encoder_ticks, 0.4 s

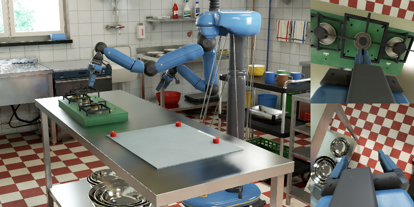R joints 26 -14 140 0 -91 0, 397 -368 35, 51 -25 -83, -43 -90 0, 94. L joints 2 59 60 -10 -102 27, 770 280 183, 28 18 -94, 54 -84 0, 6. Torso joints 610. Base. Camera 137 2776 650, 9 -97 -23, -100 -9 -1
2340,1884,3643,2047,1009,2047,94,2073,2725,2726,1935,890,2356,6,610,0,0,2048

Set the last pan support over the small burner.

2343,1883,3644,2049,1009,2046,94,2070,2682,2713,1934,948,2369,0,611,0,0,2048
